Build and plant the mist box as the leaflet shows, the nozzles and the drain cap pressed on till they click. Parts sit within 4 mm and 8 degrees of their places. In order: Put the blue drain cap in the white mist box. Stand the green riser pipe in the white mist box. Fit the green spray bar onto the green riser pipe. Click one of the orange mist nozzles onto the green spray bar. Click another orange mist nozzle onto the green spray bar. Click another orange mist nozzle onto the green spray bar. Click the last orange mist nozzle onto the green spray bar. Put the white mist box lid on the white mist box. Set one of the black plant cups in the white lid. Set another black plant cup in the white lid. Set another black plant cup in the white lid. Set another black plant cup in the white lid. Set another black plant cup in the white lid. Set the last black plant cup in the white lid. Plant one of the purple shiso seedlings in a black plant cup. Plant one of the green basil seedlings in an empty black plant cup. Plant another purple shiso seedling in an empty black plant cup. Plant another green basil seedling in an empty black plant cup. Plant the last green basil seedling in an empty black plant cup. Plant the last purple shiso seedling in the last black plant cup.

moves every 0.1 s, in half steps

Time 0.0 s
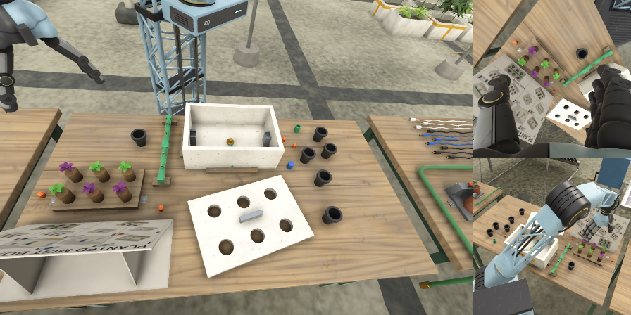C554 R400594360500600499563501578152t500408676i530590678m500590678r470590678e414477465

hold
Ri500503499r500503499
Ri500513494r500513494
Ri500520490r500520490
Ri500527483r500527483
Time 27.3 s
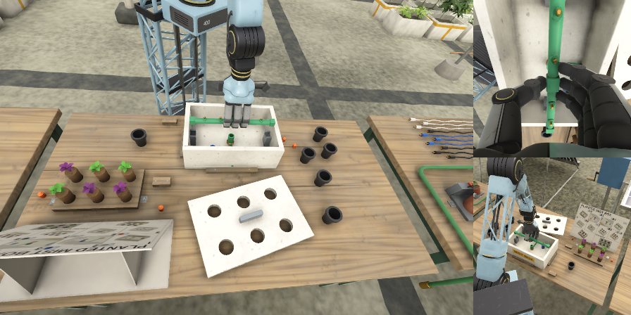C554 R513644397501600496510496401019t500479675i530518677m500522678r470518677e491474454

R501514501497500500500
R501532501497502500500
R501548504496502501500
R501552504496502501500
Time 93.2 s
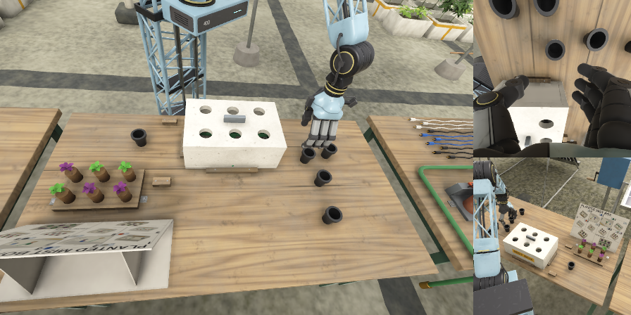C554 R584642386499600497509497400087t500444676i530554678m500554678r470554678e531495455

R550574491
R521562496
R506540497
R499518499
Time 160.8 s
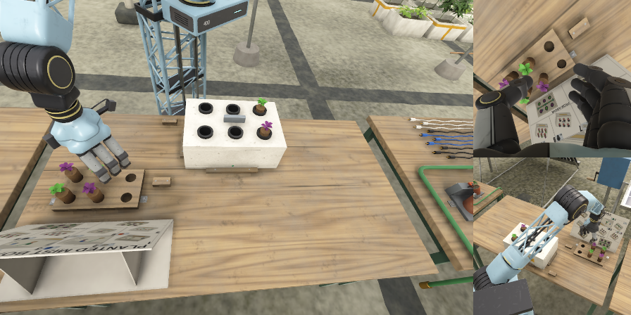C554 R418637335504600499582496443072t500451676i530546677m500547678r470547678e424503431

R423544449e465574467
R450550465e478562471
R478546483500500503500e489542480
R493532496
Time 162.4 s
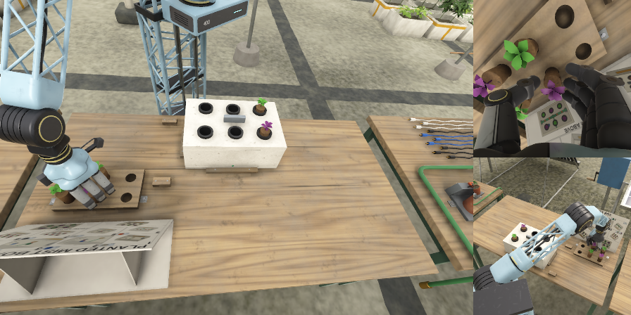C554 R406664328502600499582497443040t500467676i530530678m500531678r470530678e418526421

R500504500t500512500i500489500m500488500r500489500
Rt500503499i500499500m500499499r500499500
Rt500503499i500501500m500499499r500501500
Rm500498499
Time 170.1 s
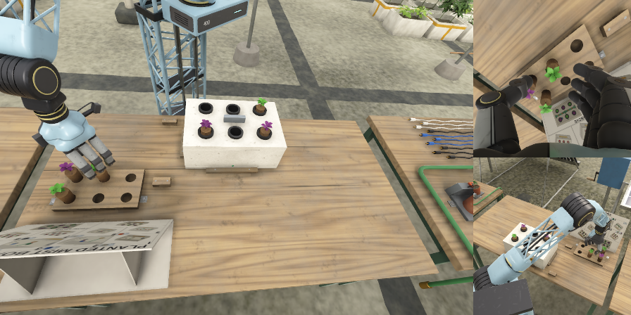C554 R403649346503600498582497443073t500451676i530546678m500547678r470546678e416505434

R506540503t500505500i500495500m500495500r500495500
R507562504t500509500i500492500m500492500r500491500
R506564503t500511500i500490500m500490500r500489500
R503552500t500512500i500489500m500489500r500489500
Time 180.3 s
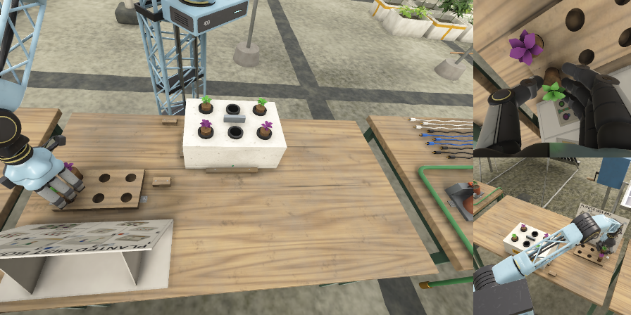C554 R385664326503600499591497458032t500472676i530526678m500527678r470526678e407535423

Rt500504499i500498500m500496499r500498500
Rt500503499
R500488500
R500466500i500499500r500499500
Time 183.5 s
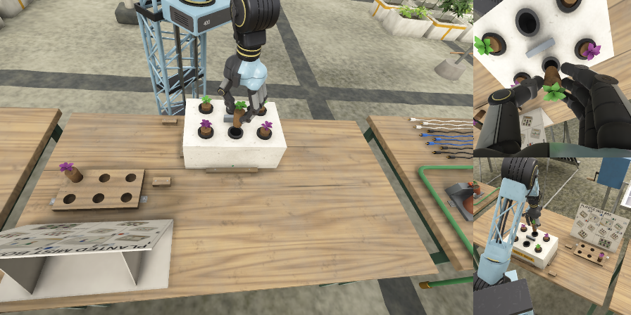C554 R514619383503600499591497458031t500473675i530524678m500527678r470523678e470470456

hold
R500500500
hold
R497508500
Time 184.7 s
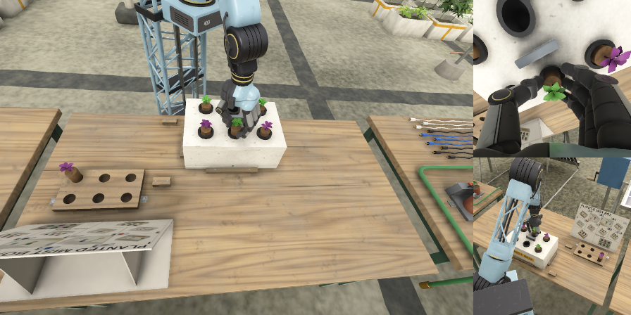C554 R514638383504600497591495458031t500473675i530524678m500527678r470523678e472478446

Re503504494
R500502500
hold
hold
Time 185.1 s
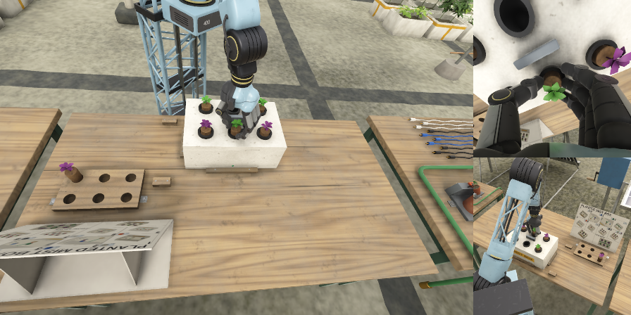C554 R514639383504600497591495458031t500473675i530524678m500527678r470523678e472478445

R500498500t500501500m500498500
R500496500t500501500m500499500
Rt500499500i500501500m500501500r500501500
Rt500499500
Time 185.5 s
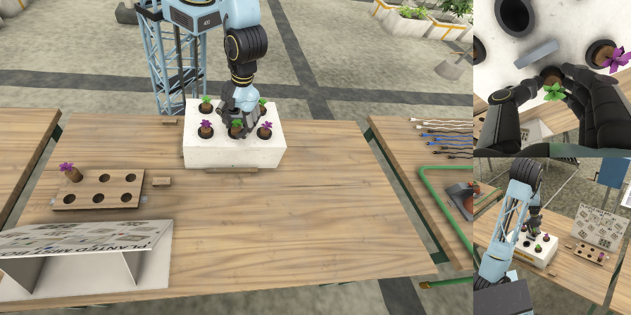C554 R514638383504600497591495458033t500472676i530524678m500528679r470524678e472478445

Rt500498500i500502500m500501500r500502500
R500496500t500498500i500503500m500501500r500503500
R499480501t500494500i500507500m500505500r500507500
R499458501t500491500i500510500m500508499r500510500
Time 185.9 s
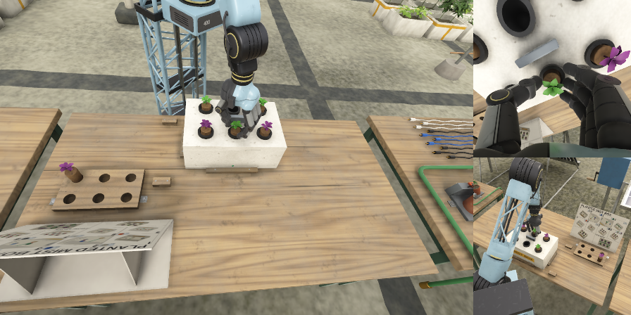C554 R514636383504600497591495458040t500468676i530529678m500531678r470529678e472477446

R496434498t500489500i500512500m500510499r500512500
R486422494t500488500i500512500m500511500r500512500
R449436485t500488500i500511500m500511500r500512500
R410460472501498501500t500491500i500509500m500508500r500509500
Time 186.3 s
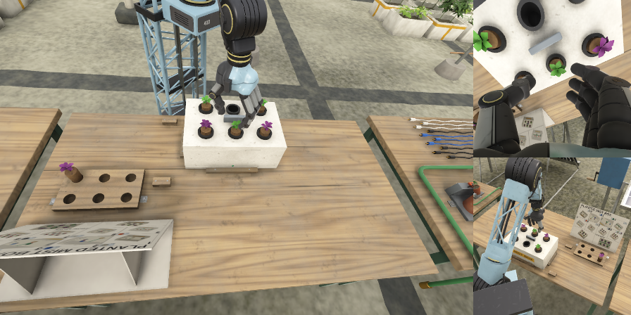C554 R507622381504600497591495459066t500455676i530543678m500544678r470543678e467471454

R383484465501496501500
R376500460501494501500
R375508462500494500500
R374512460500496500500
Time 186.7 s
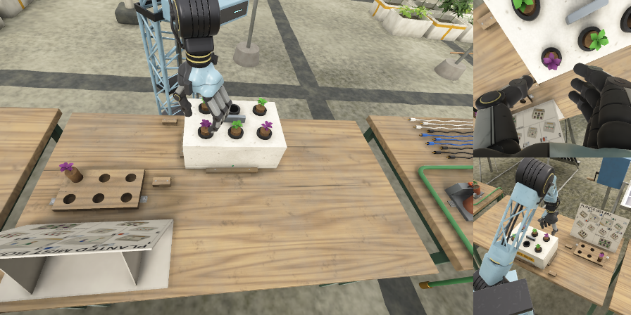C554 R482622374504600497593495462072t500452676i530547678m500547678r470547678e454471454

R372512462500496500500e430522487
R374510460501496501500e430524487
R372512462501496501500
R374512460500496500500
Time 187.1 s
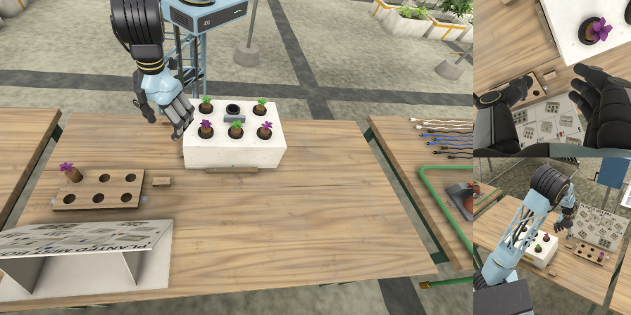C554 R456625366504600499594496465072t500452676i530547678m500547678r470547678e440476451

R375512462499494501500
R372510462
R374512460500496503500
R374512460501496501500
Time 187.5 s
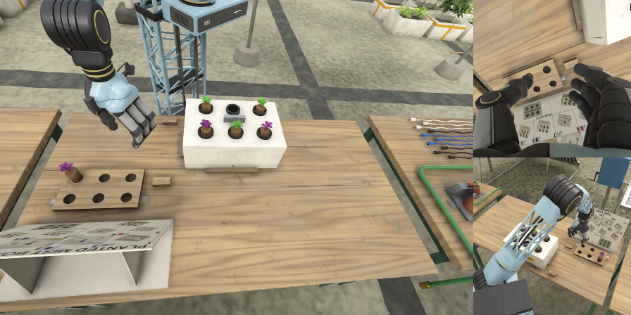C554 R430627358503600499595496468072t500451676i530547678m500547678r470547678e427483448

R375512462500494500500
R375514462
R376518463499496501500
R378526462499496501500e438560482
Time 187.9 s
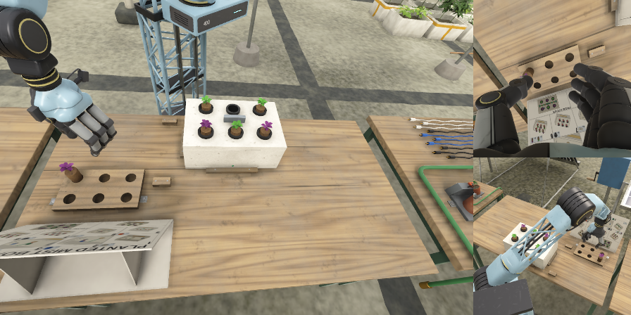C554 R404630350504600499596496471072t500451676i530547678m500547678r470547678e414493445

R382538463499494501500e438568479
R390552466e443576475
R420566474500496503500e460570472
R452572485
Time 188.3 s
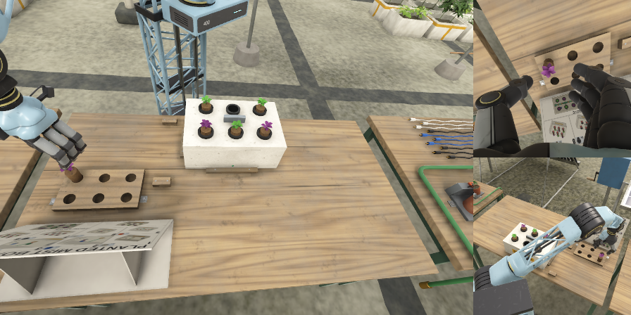C554 R384641344504600500597496474072t500451676i530547678m500547678r470547678e402508440

R482558492
R497540497
R503518500
hold
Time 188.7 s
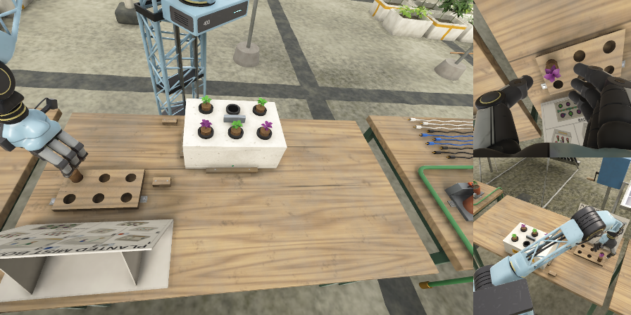C554 R382649344503600500597497475072t500451676i530547678m500547678r470547678e401514437

hold
hold
hold
R501520501t500502500i500498500m500498500r500498500
R501540504t500505500i500495500m500495500r500495500
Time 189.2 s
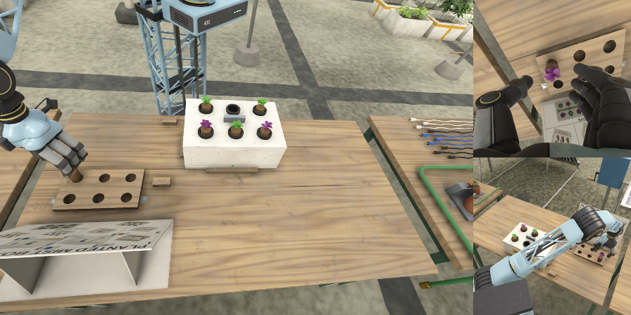C554 R383650344503600499597497474072t500452676i530547678m500547678r470547678e401514437

R503562506t500509500i500491500m500491500r500491500
R501564504t500511500i500490500m500490500r500490500
R501554501t500512500i500489500m500489500r500489500
R500536500t500512500i500489500m500489500r500489500
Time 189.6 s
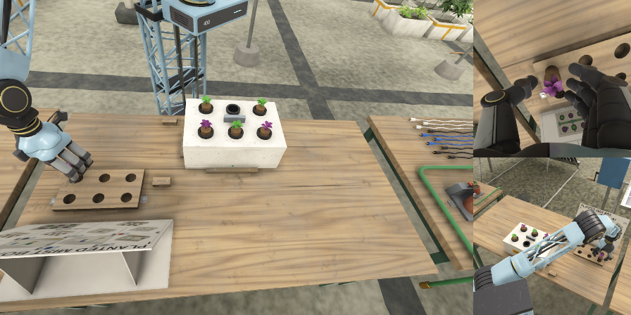C554 R383662344503600500597497474050t500462676i530536678m500536678r470536678e400521434

R500518500t500512500i500488500m500488500r500488500
Rt500512500i500488500m500488500r500488500
Rt500503500i500499500m500499500r500499500
Rt500503498i500501499m500499499r500501499
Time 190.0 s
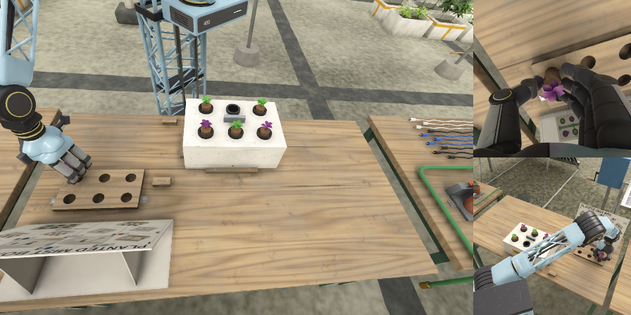C554 R383664344503600499597497474031t500472676i530524678m500527679r470524678e400522433

Rt500505498i500498499m500495498r500499499
R501496501t500505499m500494499
R501480501i500497500r500497500
R504458502m500494499
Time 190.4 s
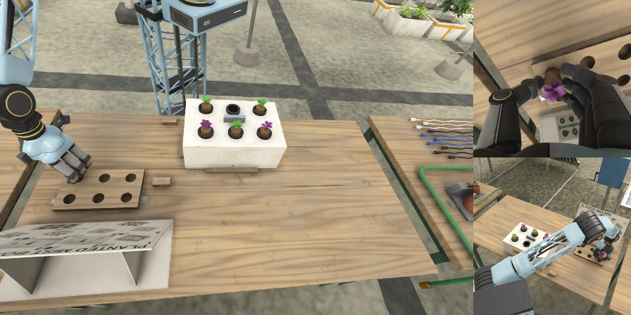C554 R383663344503600500597497474031t500474676i530522677m500528679r470523677e400521433

R522432512500496500500
R546414525500494500500
R570414538500490500500
R587424547500488500500
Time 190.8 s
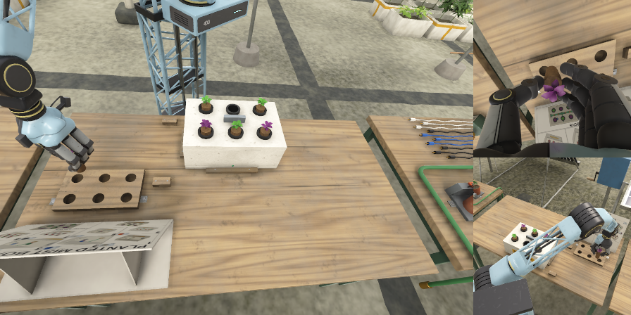C554 R391648349502600499598497478031t500474676i530522677m500528679r470522677e404507439

R596436552501488499500
R601440553501488499500e539426541
R602442555501488499500
R601444556501488499500
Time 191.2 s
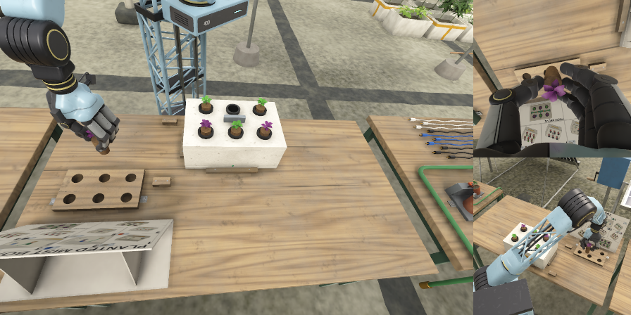C554 R411635359502600499599498487031t500474676i530522677m500528679r470522677e413491448

R602446555501488499500
R602448555501486499500
R603452556501486499500
R605456555501488499500
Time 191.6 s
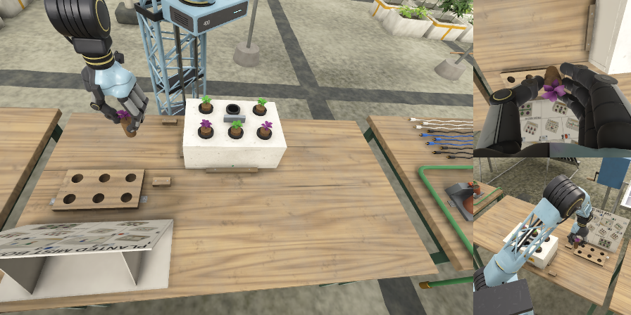C554 R432625370503600499600497496031t500474676i530522677m500528679r470522677e424477457

R606460556503488500500
R608462558503488500500
R608466558501488499500
R608470558501488499500e539468535
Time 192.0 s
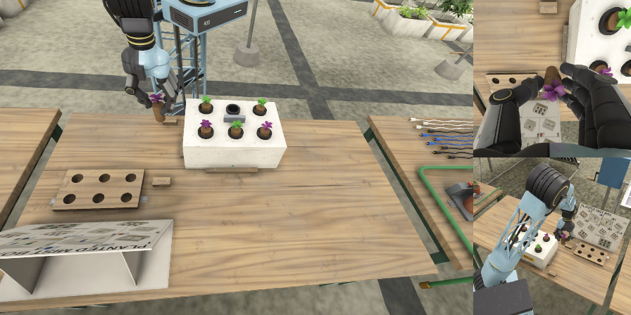C554 R454617382502600499600498505031t500474676i530522677m500528679r470522677e436468465

R608476558501486499500e539472532
R609480559501486499500
R612484559501488499500
R612486559501488499500
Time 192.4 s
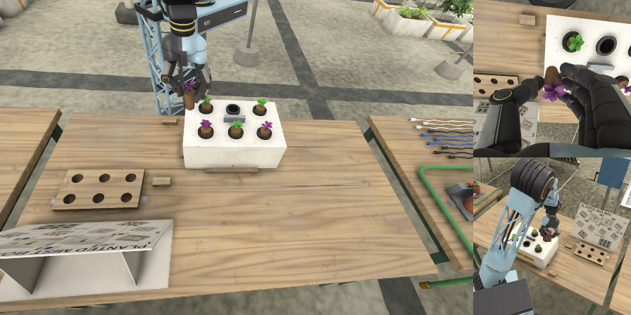C554 R476613394502600500599498514031t500474676i530522677m500528679r470522677e445462471

R609488559501488499500
R609490559501488499500
R608496558501488499500
R602506555501488499500
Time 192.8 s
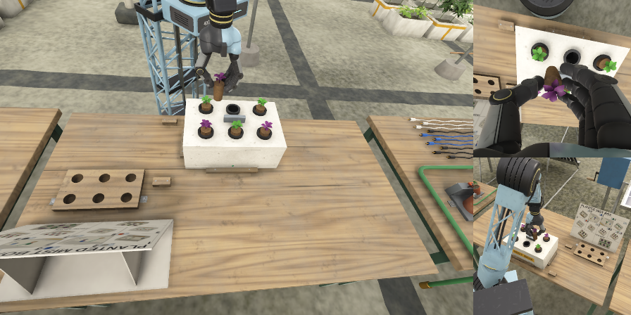C554 R499611406502600500597498522031t500474676i530522677m500528679r470522677e455459475

R580524543501492499500
R553538530501496499500
R525540515
R508530503e499514473
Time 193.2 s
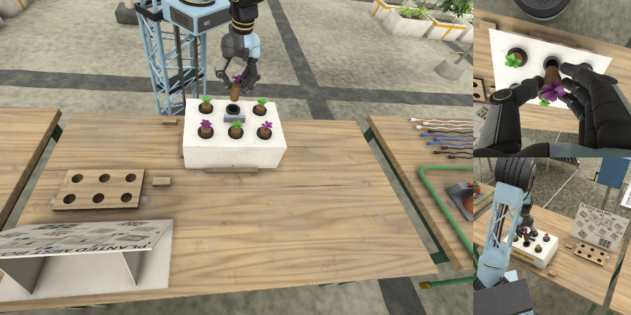C554 R511617412502600501597497526031t500474676i530522677m500528679r470522677e461461470

R501516501e493508484
hold
R500500500
hold
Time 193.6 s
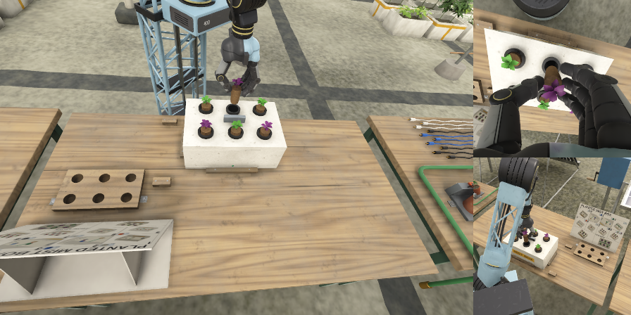C554 R511619413503600501597497526031t500474676i530522677m500528679r470522677e460462468

R500502500
R499516499
R497534500500498497500
R497548500
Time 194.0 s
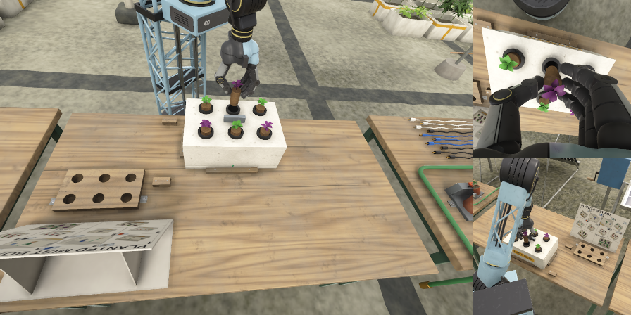C554 R511623412504600501596496526031t500474676i530522677m500528679r470522677e460463466

R497554500500500497500
R499556501
R501556501t500503499m500493498
R500544500
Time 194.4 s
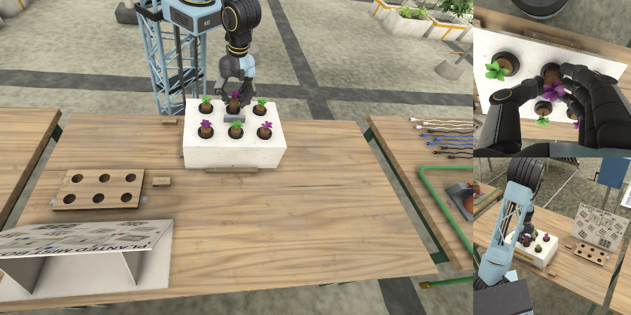C554 R511634412505600502596495526031t500474676i530522677m500528679r470522677e462469457

R500532500
R499516501
hold
hold
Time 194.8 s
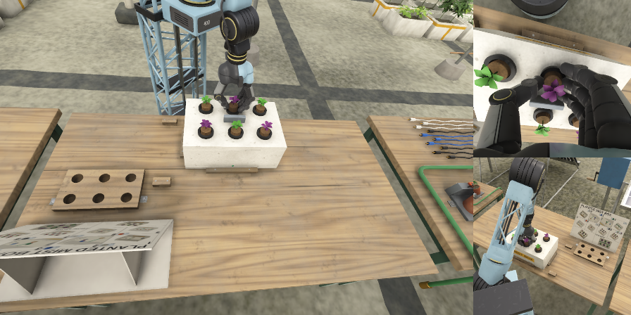C554 R511639413505600501596495526031t500473676i530522677m500527678r470522677e464471454

hold
R501498499t500503500m500495499
Rt500501500m500498500
R500498500t500499500m500501500
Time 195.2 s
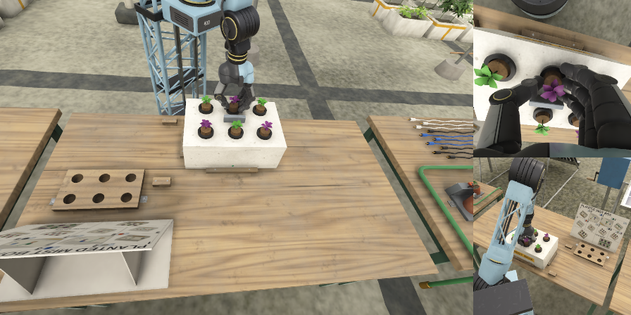C554 R511638412505600501596495526031t500473676i530522677m500528679r470522677e464471454

Ri500501500r500501500
Rt500499500i500502500m500501500r500502500
R500496500t500499500m500501500
R500480500t500497499i500505500m500503499r500505500
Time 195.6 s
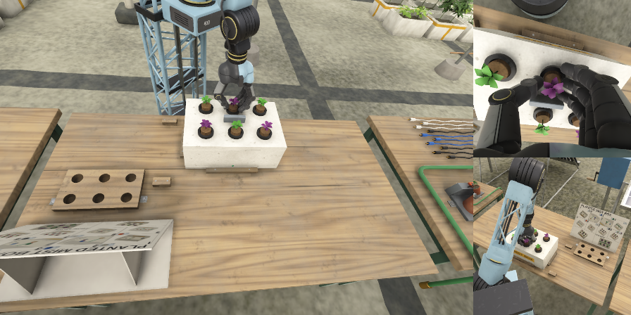C554 R511638413505600501596495526034t500472676i530524677m500529679r470524677e464471454

R500456500t500493500i500508501m500506500r500508501
R500424500t500490500i500511501m500509500r500511501
R499400501t500489500i500512500m500510500r500512500
R496382507t500491500i500510500r500510500
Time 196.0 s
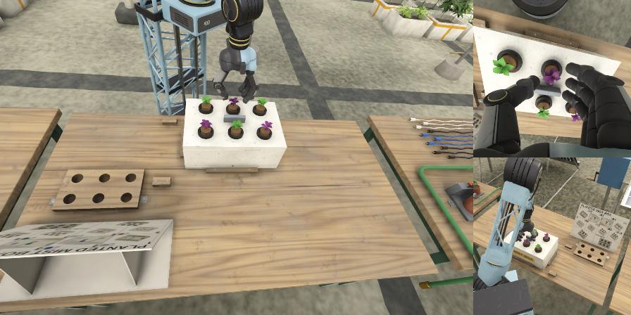C554 R511624413505600501596495526051t500463676i530535678m500537678r470535678e460464465

R494376514m500503500r500506500
R492386518
R494404520
R494434514
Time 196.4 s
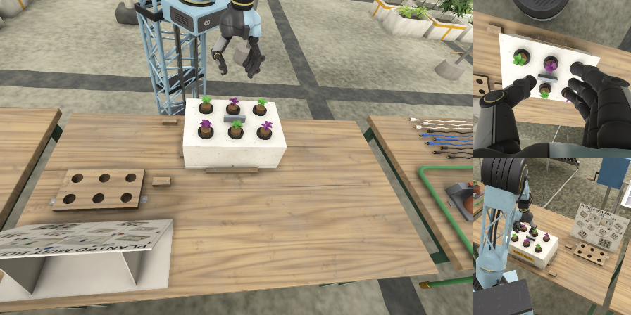C554 R510601416505600500596495527059t500458676i530540678m500541678r470540678e459454486

R497458508
R498482504
R500494500
hold
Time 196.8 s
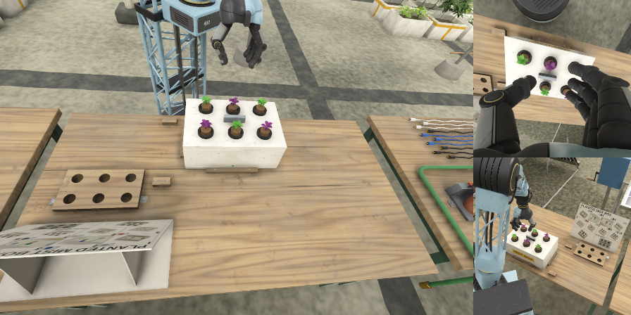C554 R509596417505600501596495527059t500458676i530540678m500541678r470540678e460452492

hold
hold
hold
hold
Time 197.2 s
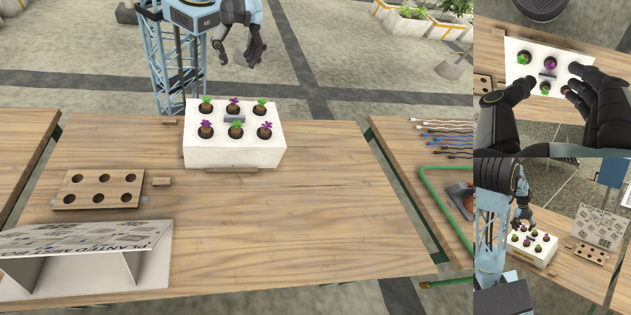C554 R509596417505600501596495527059t500458676i530540678m500541678r470540678e460452492

hold
hold
hold
hold
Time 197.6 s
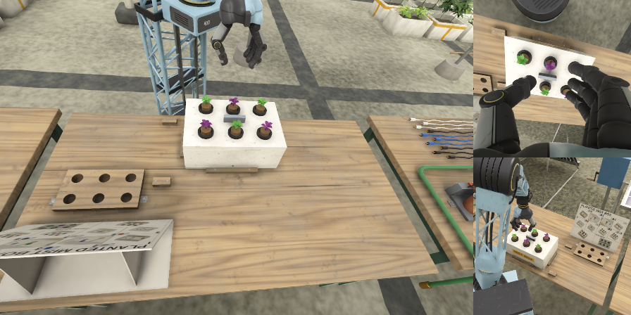C554 R509596417505600501596495527059t500458676i530540678m500541678r470540678e460452492

done
